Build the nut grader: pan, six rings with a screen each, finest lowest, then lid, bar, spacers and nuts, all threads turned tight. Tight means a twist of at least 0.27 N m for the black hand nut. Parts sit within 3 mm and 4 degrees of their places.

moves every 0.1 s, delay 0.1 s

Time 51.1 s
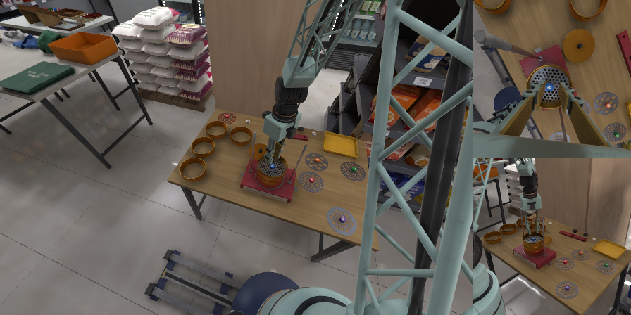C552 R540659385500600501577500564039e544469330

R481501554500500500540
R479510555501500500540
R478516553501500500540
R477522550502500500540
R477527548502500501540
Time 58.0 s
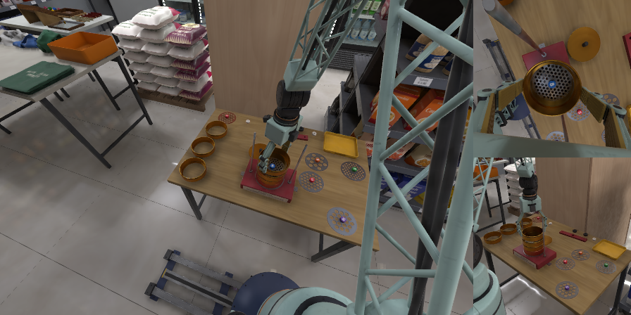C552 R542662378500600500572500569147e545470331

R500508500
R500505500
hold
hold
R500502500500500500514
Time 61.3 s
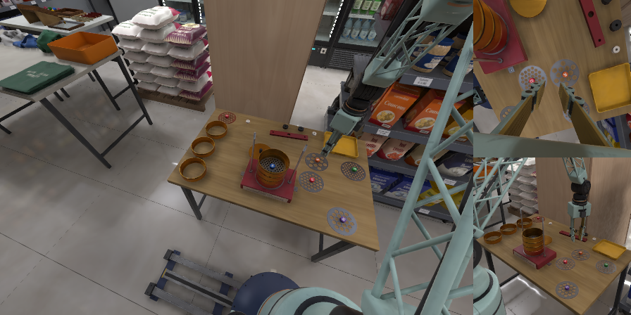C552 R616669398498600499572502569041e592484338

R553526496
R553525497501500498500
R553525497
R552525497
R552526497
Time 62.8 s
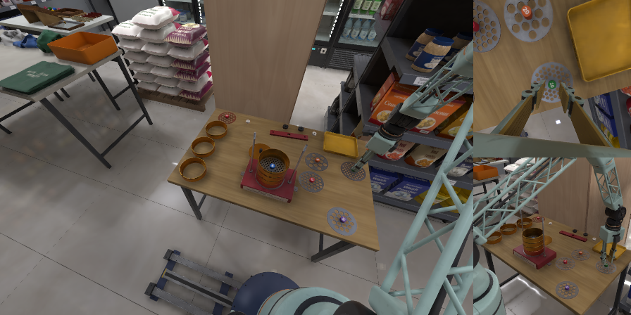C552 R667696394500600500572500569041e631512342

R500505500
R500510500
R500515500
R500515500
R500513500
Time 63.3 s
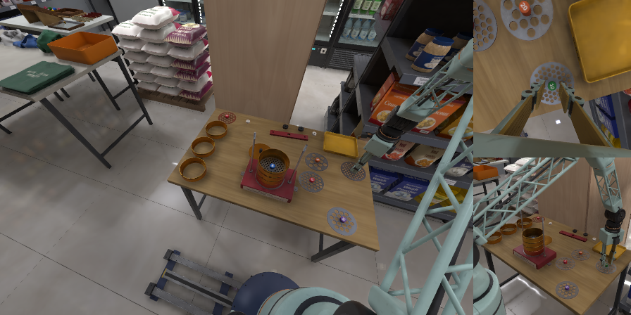C552 R667700394500600500572500569041e632515344

R500510500
R500505500
hold
hold
R500500500500500500482
hold
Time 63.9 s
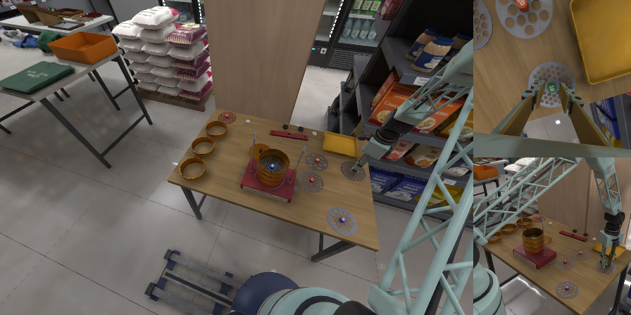C552 R667704394500600500572500569041e633518345

hold
hold
hold
hold
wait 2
R499495500
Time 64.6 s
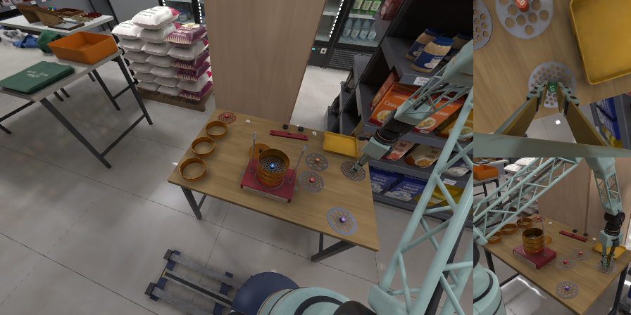C552 R667704394500600500572500569024e633518345

R496489500
R486481499
R475476499
R463471499
R456469499
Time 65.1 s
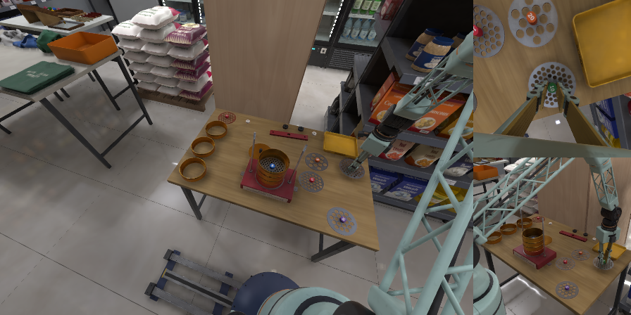C552 R660696394500600501572499569024e628511344

R452469499
R451470499
R450471499
R449471499
R449471500
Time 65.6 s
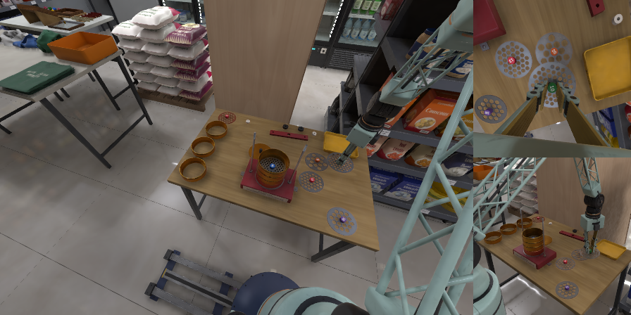C552 R635681393501600501572498569024e609495341

R450472501
R450473501
R449473501
R449473503
R448474503
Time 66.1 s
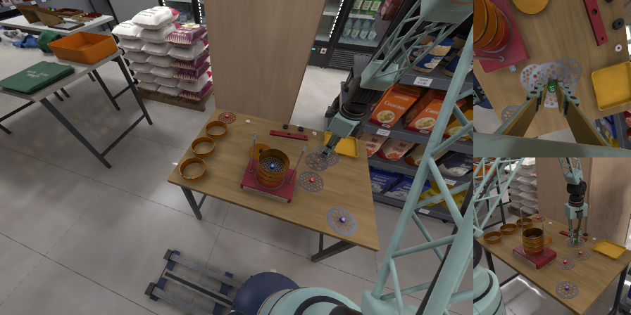C552 R609666394501600501572498569024e590482337

R447475503
R447476503
R447478501
R446480498
R446483494
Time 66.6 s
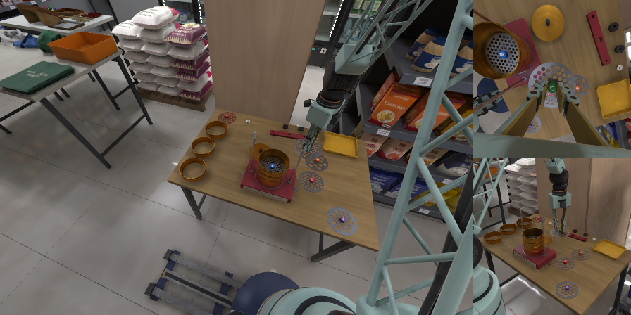C552 R579653395501600500572499569024e567470330

R445485490
R446490483
R448494478
R454499474
R461502474
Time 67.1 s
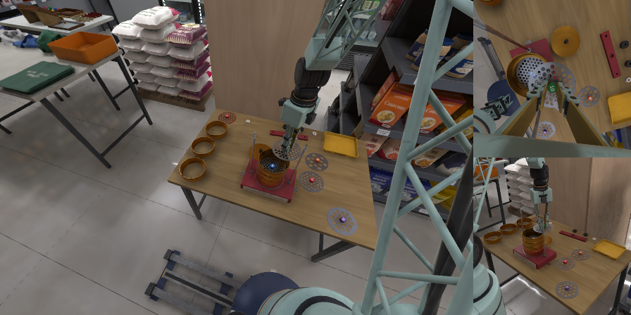C552 R555649387502600501572498569024e554465324

R470507477
R478511482
R488511489
R494509495
R498505499
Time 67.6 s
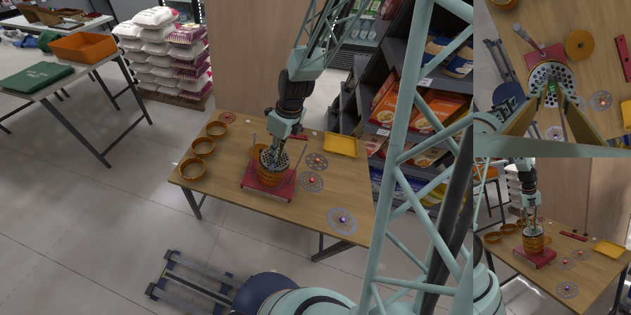C552 R543653378501600501572499569024e545464323

hold
hold
R500503500
R500507500
R500512500
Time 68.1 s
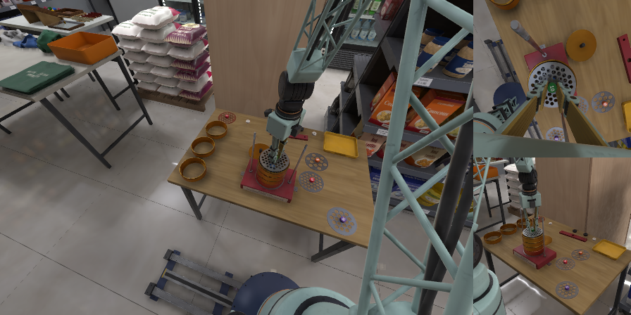C552 R543654378500600500572500569024e545465324

R500514500
R500516500
R500516500
R500513500
R500508499
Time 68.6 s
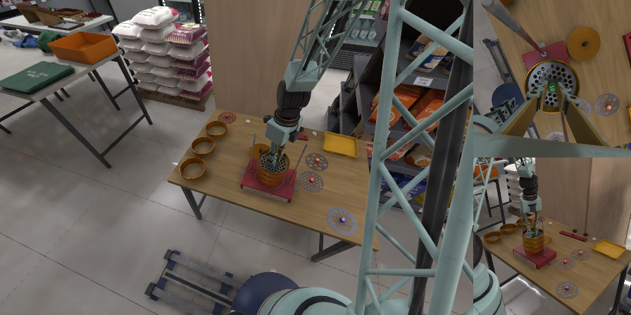C552 R543662378500600500572500569024e545469330

R500504500
R500501500
hold
hold
R500500500
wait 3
R500500500500500500514
hold
hold
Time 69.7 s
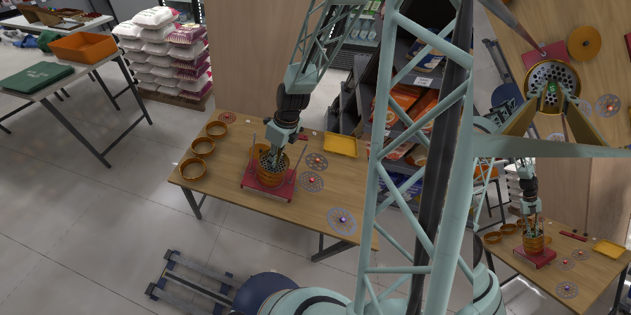C552 R543664378500600500572500569024e545471331

hold
hold
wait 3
R500495500
R500488500
R498475499
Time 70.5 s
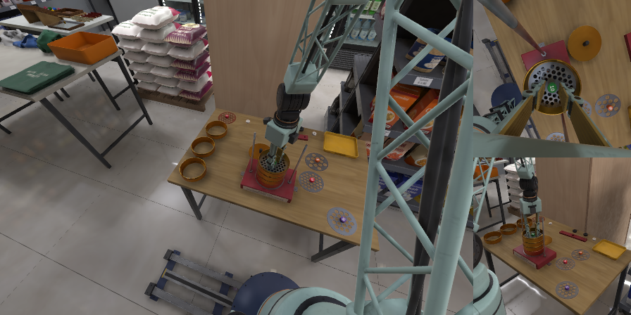C552 R543663378500600500572500569039e545470331

R493467497
R478468490
R462476484
R451489482
R446498482
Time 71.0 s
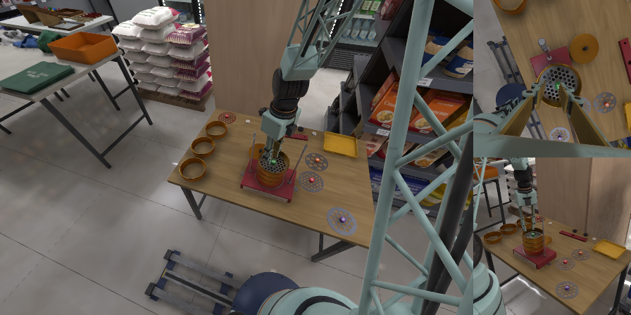C552 R532649374500600501572499569039e537460316

R445510486
R444516491499500501540
R446521498499500501540
R447525503499500502540
R449528508500500502540
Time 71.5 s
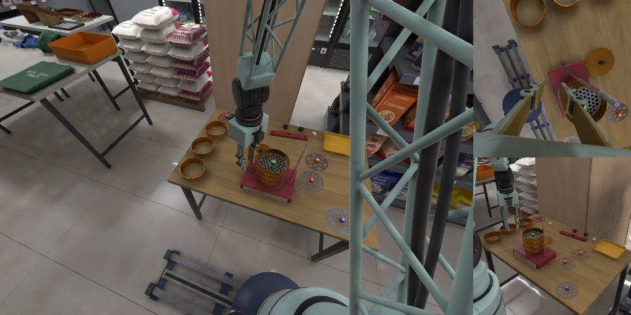C552 R507653369502600500572498569052e522464318

R450529512500500502540
R450529515500499502540
R451529517500500503540
R452529518500500503540
R451528520501500502540
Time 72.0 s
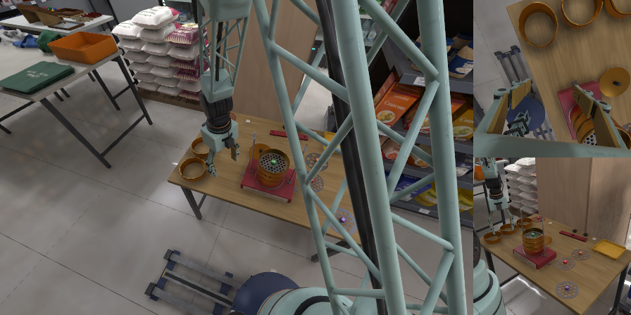C552 R479669376502600499572499569130e499480330

R451528521
R451528521
R452528521
R453528521
R456527520
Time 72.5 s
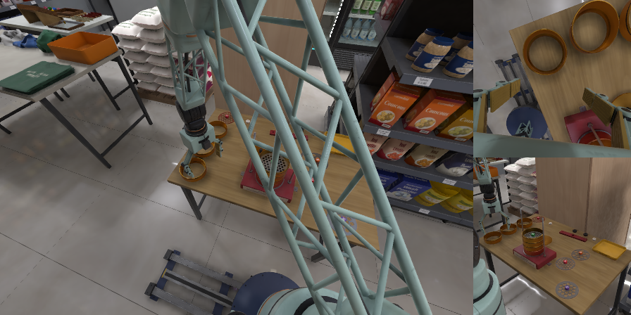C552 R455682387502600499572499569163e482497338

R461527518
R469524513
R477521511
R486516507
R494511504
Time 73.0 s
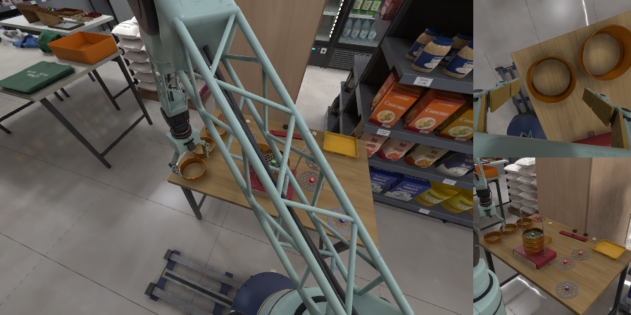C552 R438694395502600499572499569163e472511343

R498506502501500502500
hold
hold
hold
R501504500
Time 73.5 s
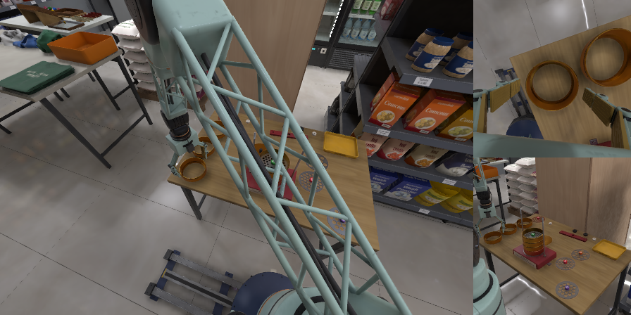C552 R437696395500600500572500569163e472512343

R501508500
R500512500
R500512500
R500510500
R500507500
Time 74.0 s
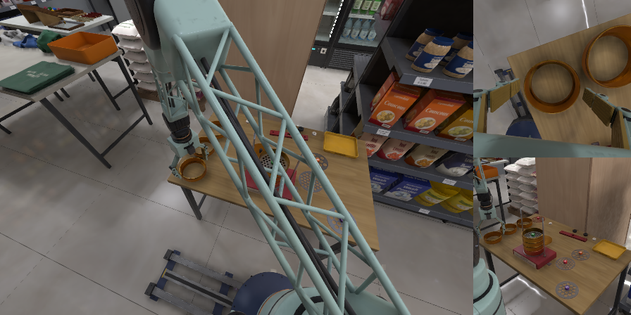C552 R438701395500600500572500569163e471515345

hold
R500502500
R500500500
R500500500500500500481
R500500500
hold
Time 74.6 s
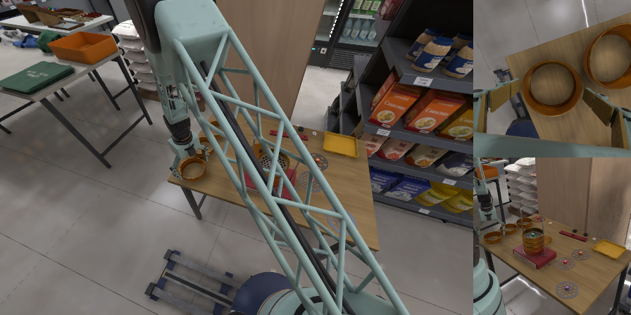C552 R438702395500600500572500569163e471516345

hold
hold
hold
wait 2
R501495500
R503489498
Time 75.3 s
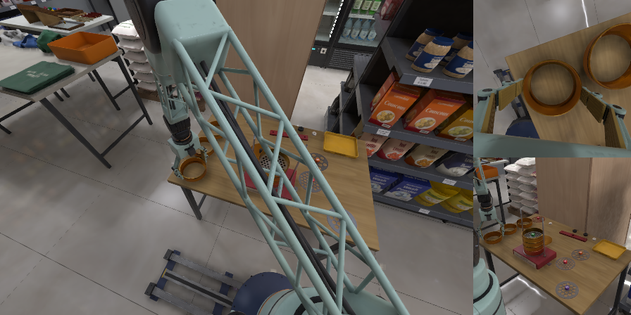C552 R438702395500600500572500569147e471516345

R511479493
R520472486
R531466480
R536464477
R540464476
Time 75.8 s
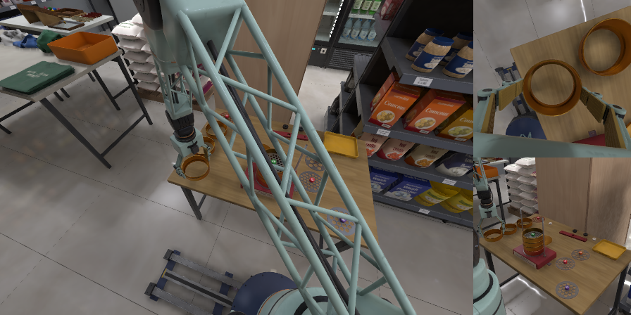C552 R445691390500600501572500569147e477504341

R541465475
R542467475
R543467474
R544468475
R544469476
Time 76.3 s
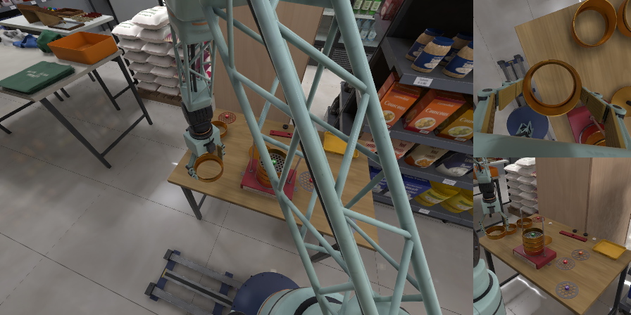C552 R468672376499600502572500569147e496479328

R545470477
R547471477
R549472478
R550474481
R552476485
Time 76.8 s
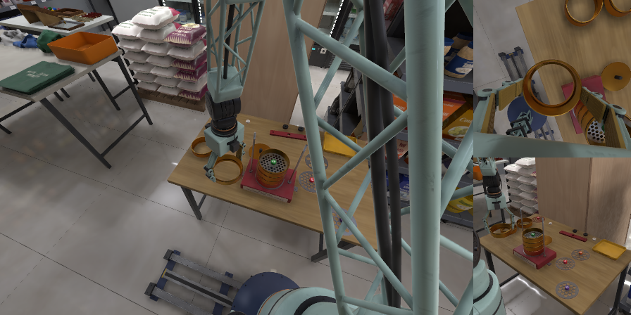C552 R492657364498600502572500569147e515464316

R553478490
R555482497
R556485505
R556490516
R553494525
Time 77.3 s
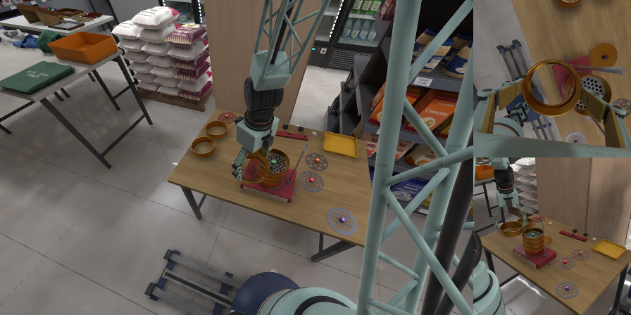C552 R520647361498600501572501569147e534457310

R546500531
R540504532
R530508529
R522511523
R513511515
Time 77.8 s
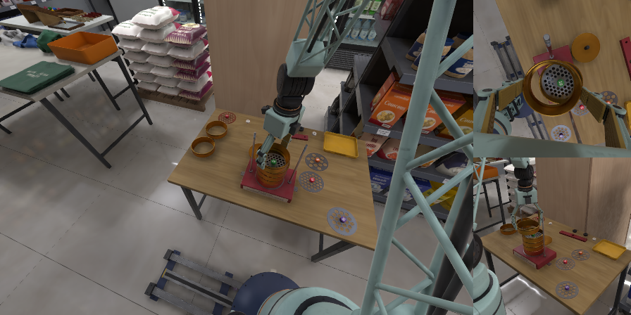C552 R539648374498600499572502569147e544460317

R507510507
R502505503
hold
R500500501
hold
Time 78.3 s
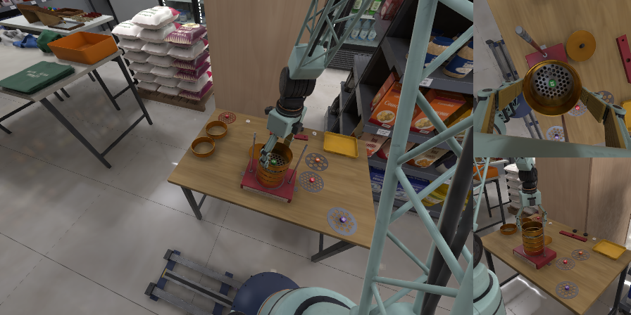C552 R542651378500600500572500569147e546463322

hold
R500502500
R499504500
R499507500
R500508500
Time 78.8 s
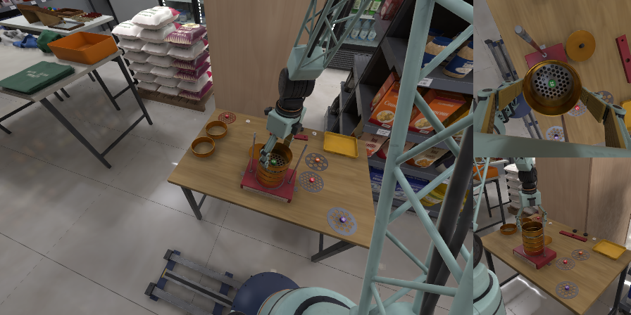C552 R542652378500600500572500569147e545464322

R501508500
R500508500
hold
R500502500
hold
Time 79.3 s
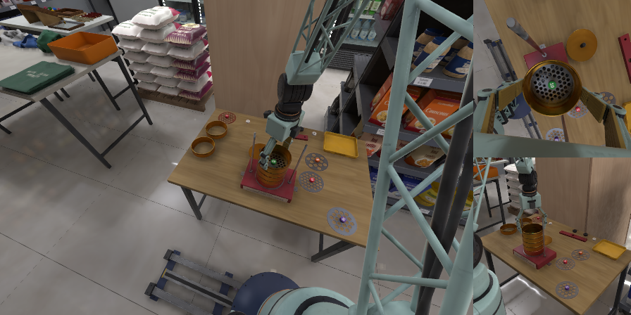C552 R542656378500600500572500569147e545466325

hold
R500501500500500500514
hold
hold
hold
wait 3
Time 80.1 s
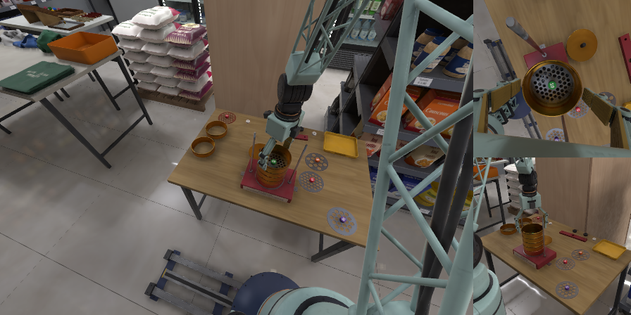C552 R542656378500600500572500569161e545466325

hold
R500494500
R501488501
R506478503
R514472508500500500460
R527471515500500500460
R539475521500500500460
